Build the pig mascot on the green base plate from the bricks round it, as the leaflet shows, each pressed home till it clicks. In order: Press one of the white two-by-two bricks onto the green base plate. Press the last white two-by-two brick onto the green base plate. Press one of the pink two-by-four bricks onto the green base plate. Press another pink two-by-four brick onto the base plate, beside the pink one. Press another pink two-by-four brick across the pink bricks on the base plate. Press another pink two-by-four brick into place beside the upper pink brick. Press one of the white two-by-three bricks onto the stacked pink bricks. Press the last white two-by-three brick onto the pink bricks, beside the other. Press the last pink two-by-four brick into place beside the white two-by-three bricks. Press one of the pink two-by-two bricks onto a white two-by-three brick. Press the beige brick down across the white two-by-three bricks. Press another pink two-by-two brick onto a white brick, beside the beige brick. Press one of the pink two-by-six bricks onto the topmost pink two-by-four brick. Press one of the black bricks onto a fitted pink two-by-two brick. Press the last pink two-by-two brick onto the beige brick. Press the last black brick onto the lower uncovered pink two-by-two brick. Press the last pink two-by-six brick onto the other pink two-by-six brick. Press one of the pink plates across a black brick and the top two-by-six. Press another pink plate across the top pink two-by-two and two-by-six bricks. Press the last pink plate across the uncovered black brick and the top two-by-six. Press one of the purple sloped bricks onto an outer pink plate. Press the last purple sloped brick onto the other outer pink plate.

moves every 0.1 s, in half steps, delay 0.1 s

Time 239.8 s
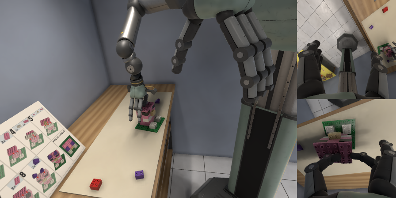C527 R477607435503600507462507408021t500478629i523586641m500517630r477587640e483492490 L521523319500600500437500578126t500576645i523426647m500426647r477426647e585431284

R504486500498500502500i500512492m500503501r500512492
R504488502492500504500i500510492r500510492
R504492502488500504500i500507494
R504494502r500504496
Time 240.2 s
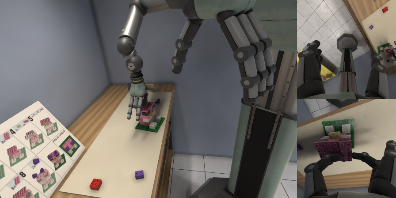C527 R477604435501600503462503408024t500478629i523599633m500520630r477599633e486492492 L521523319500600500437500578126t500576645i523426647m500426647r477426647e585431284

R502496500i500503498
Rr500504496
Rt500501500
Rt500502500m500498500r500505496
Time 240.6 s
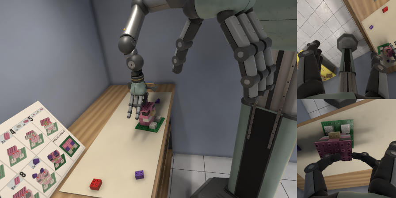C527 R477604435501600501462501408024t500478629i523602630m500520631r477598633e488491495 L521523319500600500437500578126t500576645i523426647m500426647r477426647e585431284

Rt500505500i500501499m500495500
R504500502498500502500
Rt500504500m500495500
Rt500503500m500495500
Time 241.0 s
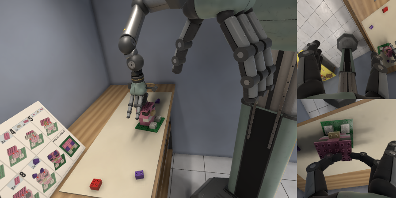C527 R477604435500600500462500408016t500482629i523601631m500516631r477601631e488491495 L521523319500600500437500578126t500576645i523426647m500426647r477426647e585431284

Rt500503500m500495500
R502500498t500503500m500495500
R502504498t500504500m500495500
R502506500t500504500m500495500
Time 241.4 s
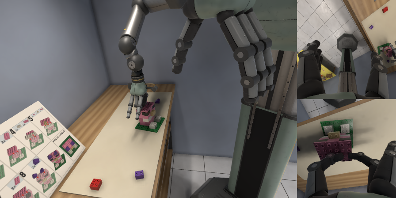C527 R477605435500600500462500408008t500484629i523601631m500510631r477602630e488491495 L521523319500600500437500578126t500576645i523426647m500426647r477426647e585431284

R502508500t500504500m500495500
R504510500t500504500m500496500
R504514500t500504500
R504518502t500503501
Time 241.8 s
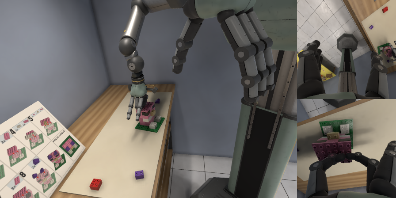C527 R477606434500600500462500407000t500489628i523601631m500505630r477602630e487491494 L521523319500600500437500578126t500576645i523426647m500426647r477426647e585431284

R502522502t500503501
R502522502
hold
R502520504
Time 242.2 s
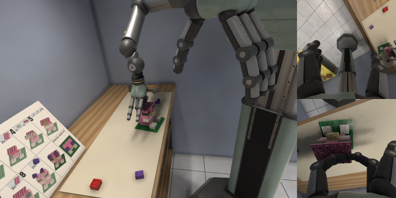C527 R477607434500600500462500407000t500491626i523601631m500504628r477602630e487492494 L521523319500600500437500578126t500576645i523426647m500426647r477426647e585431284

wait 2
R502512504
R502506504t500497502m500502502
R502500502t500499501i500500499m500499501r500500499
R502494502t500501500i500497502m500496499r500497503
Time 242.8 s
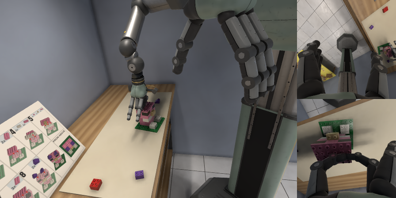C527 R477607434500600500462500407000t500491627i523601631m500505628r477602630e487492494 L521524319500600500437500578126t500576645i523426647m500426647r477426647e585432284

R504492502t500503499i500494505m500494498r500493505
R506488500t500504499i500494505m500494497r500493506
R504482500i500495503m500494497r500494505
R502478500i500496503r500493504
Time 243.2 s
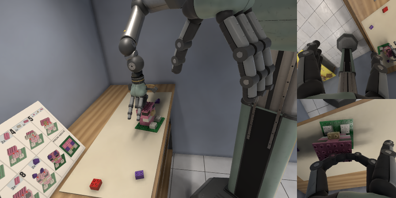C527 R477605435500600500462500408000t500491628i523593637m500504629r477594636e488491495 L521523319500600500437500578126t500576645i523426647m500426647r477426647e585431284

R502480498
R502484498t500504498i500495503r500497502
Ri500498501
Rt500503499i500498501m500496498r500502499
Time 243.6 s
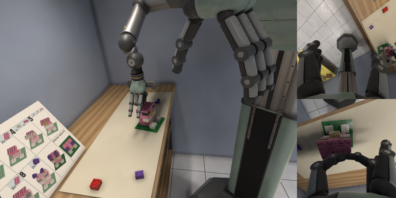C527 R477602435500600500462500407000t500491628i523588641m500504629r477585642e489491496 L521523319500600500437500578126t500576645i523426647m500426647r477426647e585431284

Rt500501500i500499500m500499500r500504497
Rt500500499i500500499r500506496
Rt500499500i500501499m500499499r500504497
Rt500496504i500504497m500506506r500504497
Rt500474518i500509495m500528518r500504497
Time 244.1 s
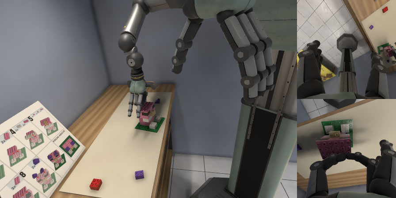C527 R477602435500600500462500408000t500490628i523587640m500505630r477588640e489491496 L521523319500600500437500578126t500576645i523426647m500426647r477426647e585431284

Rt500452520i500511492m500544520r500512491
Rt500441512i500512491m500557510r500512491
Rt500457503i500505496m500542501
Rr500504497
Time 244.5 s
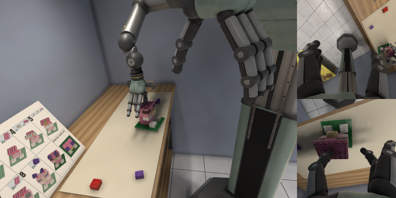C527 R476601434500600500462500407084t500452649i523598633m500554651r477595636e489490496 L521523319500600500437500578126t500576645i523426647m500426647r477426647e585431284

Rt500476495i500504497m500513497r500504497
Rt500477493m500507498r500504497
Rt500477492r500504496
R508514512t500478491r500504496
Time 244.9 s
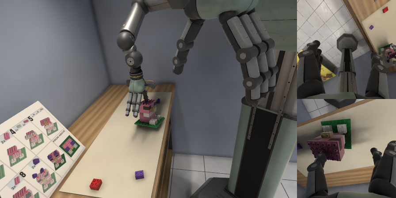C527 R477600434500600502462502407124t500431647i523601631m500573647r477599633e488490495 L521524318500600500437500578126t500576645i523426647m500426647r477426647e585431284

R504498506t500496498m500499500
R506482508t500508501m500495500
R511472520498498502500t500514503m500491500
R517472545500496500500t500515502m500490500
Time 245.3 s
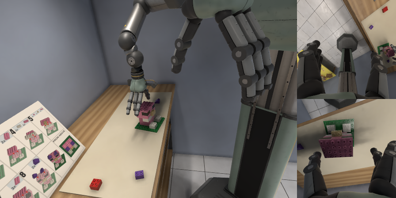C527 R477600437500600500462500407126t500425644i523601631m500570647r477602629e490490497 L520523319500600500438500578126t500576645i523426647m500426647r477426647e585431284

R524478571500494500500t500512500m500490499e578494558
R529488587500494500500t500509500m500490500e594498563
R531496595500494500500t500507500m500489500
R531502597500494500500t500506500m500489500
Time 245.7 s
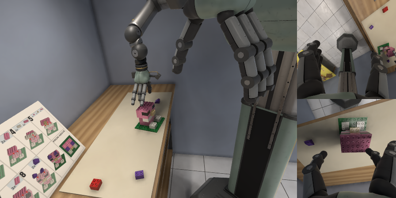C527 R482596452500600500466500406101t500439645i523601631m500557647r477602629e507489509 L521523319500600500437500578126t500576645i523426647m500426647r477426647e585432284

R531508597500494500500t500506500m500489500
R531514595500492500500t500507500m500489500e587486529
R531520595502492500500t500508500m500489500e579488519
R531528595500494500500t500509500m500495500e566492514
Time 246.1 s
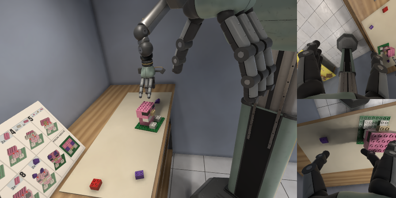C527 R488599474500600500471500404081t500445646i523601631m500544647r477602629e528485518 L521523319500600500437500578126t500576645i523426647m500426647r477426647e585432284

R529534591500494500500t500509500m500495500e552494508
R527546583500494500500t500509500e532502505
R524556571t500509500e516512503
R516556548500498502500t500498499m500498499e500516502
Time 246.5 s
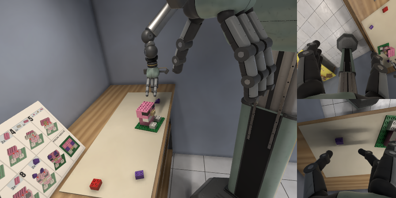C527 R494608493501600500476500403066t500455646i523601631m500538647r477602629e540484520 L521523319500600500437500578126t500576645i523426647m500426647r477426647e585432284

R511550526502498502500t500501499i500500499m500492499r500498502e488520498 Le498502502
R506536512502498500500i500502498m500499500r500501500e484516499
R504522504t500505500e488514498
Rt500505500m500503500
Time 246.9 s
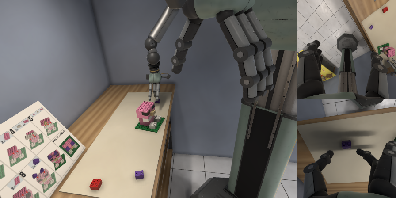C527 R495618498500600500477500403061t500456645i523599632m500534646r477603629e539488520 L521523319500600500437500578126t500576645i523426647m500426647r477426647e585431284

R502500500t500502500i500503497m500498500
Rt500504500i500501499m500492499r500499501
Rt500502500i500504497m500501500r500502498
Rr500502498
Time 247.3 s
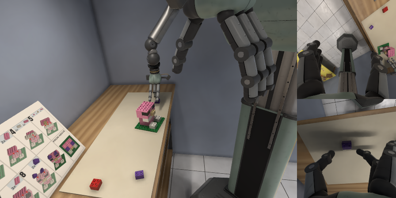C527 R496619499500600500477500403054t500460645i523599632m500532646r477601631e538489520 L521523319500600500437500578126t500576645i523426647m500426647r477426647e585432284

Ri500503497r500502498
hold
hold
R504514498t500502500m500498500
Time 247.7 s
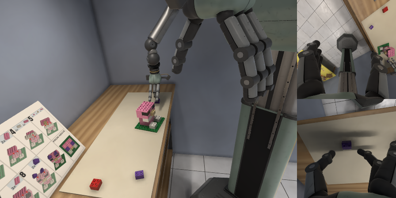C527 R495619498500600500477500403058t500461645i523602629m500536646r477601631e538489520 L521523319500600500437500578126t500576645i523426647m500426647r477426647e585432284

R504528498t500506500m500494500r500502498
R502534498t500509500m500491500
R504534498t500511500m500489500
R504526500t500512500m500488500r500502498e490520496
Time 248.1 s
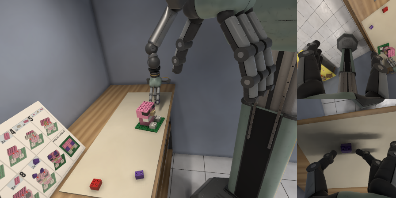C527 R496625498500600500477500403047t500466645i523602629m500530647r477601631e535491519 L521523319500600500437500578126t500576645i523426647m500426647r477426647e585432284

R502514500t500512500m500488500e500518498
R504506500t500509500m500493500e502508500
Rt500504499i500499501m500495499r500502499
Rt500506498i500495505m500491497r500499501
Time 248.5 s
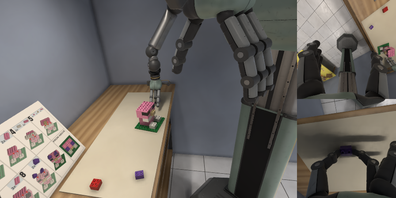C527 R496629498500600500477500403028t500476646i523602629m500521647r477600631e534495519 L521523319500600500437500578126t500576645i523426647m500426647r477426647e585431284

Rt500508497i500494505m500487495r500495504
Ri500494505r500494505
Rt500510497i500494505m500486495r500494505
Ri500494505r500494505
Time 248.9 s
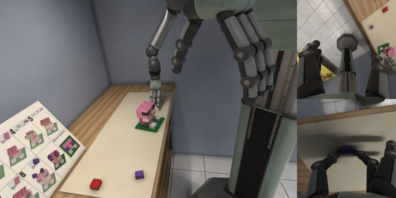C527 R496629498500600500477500403027t500476645i523597634m500520646r477596635e534495519 L521523319500600500437500578126t500576645i523426647m500426647r477426647e585432284

Ri500493505r500494504
hold
Rr500496502
R502496500i500496502r500495503
R502480500i500496503r500494503
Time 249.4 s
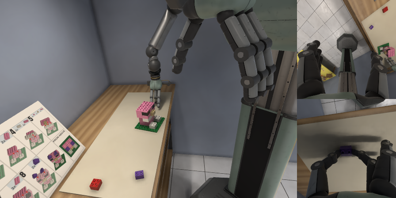C527 R496629498500600500477500403027t500476645i523589640m500520646r477589640e534495519 L521523319500600500437500578126t500576645i523426647m500426647r477426647e585431284

R502462498i500495503r500494503
R502442490500492500500
R499426480500484500500i500500499r500495502e522462505
R497424468500474500500i500500499r500495502
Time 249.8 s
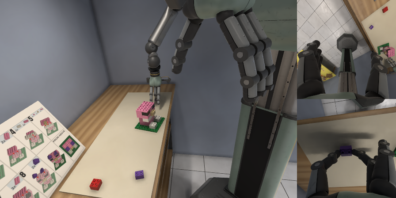C527 R496621497500600500479500402027t500476645i523584643m500520646r477583643e537490519 L521523319500600500437500578126t500576645i523426647m500426647r477426647e585431284

R495430458500466500500i500499501
R495444454500464500500i500495502
R493454454500464500500
R493464454498464500500i500499500e484492497
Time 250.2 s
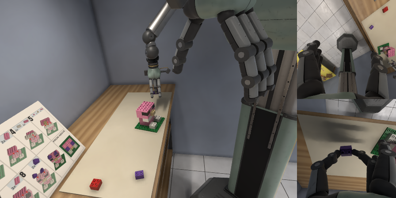C527 R494606489500600500502500400027t500476645i523583643m500520646r477578645e539482520 L521523319500600500437500578126t500576645i523426647m500426647r477426647e585431284

R495468454498462500500i500498501e482496497
R497472456500462500500e480500497
R497476454500464500500
R495480454500464500500
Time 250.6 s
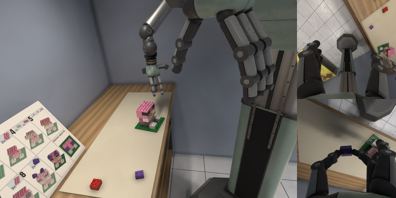C527 R492599479500600500530500405027t500476645i523579645m500520646r477578645e535480519 L521523319500600500437500578126t500576645i523426647m500426647r477426647e585431284

R495482456500464500500
R495484454500464500500
R495486454500464500500
R495490456500464500500
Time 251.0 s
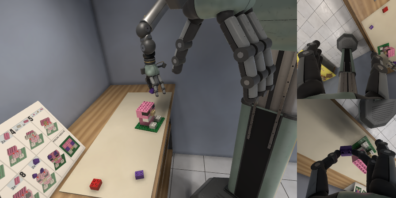C527 R491595469500600500555500417027t500476645i523578645m500520646r477578645e528480517 L521523319500600500437500578126t500576645i523426647m500426647r477426647e585431284

R497492456500462500500e458516487
R495492454500462500500
R495496454500464500500
R495500454500464500500
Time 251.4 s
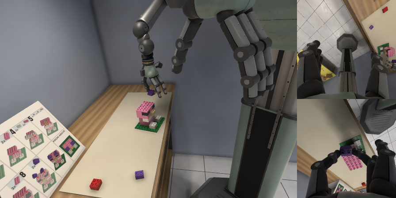C527 R489594459500600500577500436027t500476645i523578645m500520646r477578645e519482515 L521523319500600500437500578126t500576645i523426647m500426647r477426647e585431284

R495504458500466500500
R497514466500472500500
R499522476500480500500
R502520488500490500500
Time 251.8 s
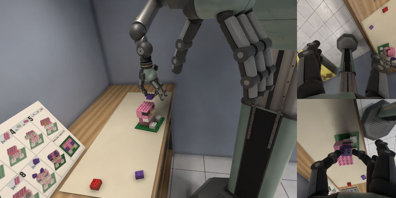C527 R487595450500600500590500457027t500476645i523578645m500520646r477578645e508485510 L521523319500600500437500578126t500576645i523426647m500426647r477426647e585431284

R502514498
R504508502
hold
hold
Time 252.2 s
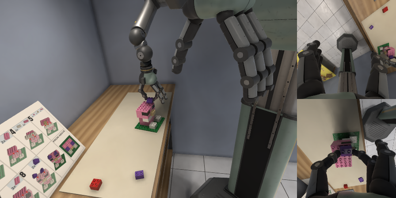C527 R487599449500600500592500461027t500476645i523578645m500520646r477578645e505486508 L521523319500600500437500578126t500576645i523426647m500426647r477426647e585431284

hold
Rt500517494i500503498m500475490r500503499
Rt500528488i500504498m500461479r500504498
Rt500533483i500502499m500455471r500502499
Ri500499500m500455471r500499500
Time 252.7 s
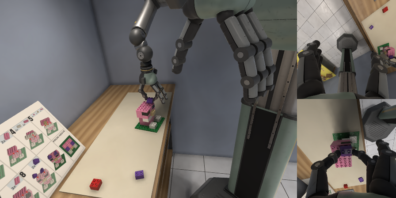C527 R487599449500600500592500461025t500477645i523581644m500520646r477581644e505486508 L521523319500600500437500578126t500576645i523426647m500426647r477426647e585431284

Rt500532484r500498501
Ri500498501m500454471r500498501
Ri500499501
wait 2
R502500498
R500502498500498498500
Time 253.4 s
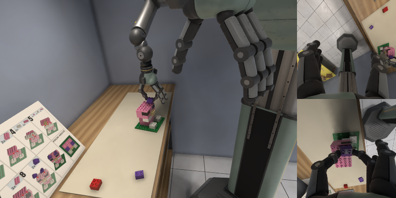C527 R487599449500600500592500461024t500478644i523579645m500520646r477579645e505486508 L521523319500600500437500578126t500576645i523426647m500426647r477426647e585431284

R500504500
R500504500
R502504500
R504506500
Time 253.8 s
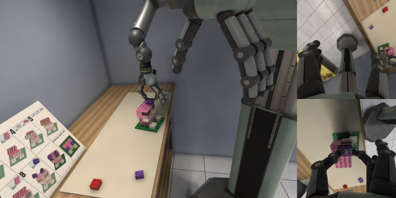C527 R487600449501600500592499462024t500478644i523578645m500520646r477578645e504486507 L521523319500600500437500578126t500576645i523426647m500426647r477426647e585431284

R504508502
R504512502
R504518502
R504520502
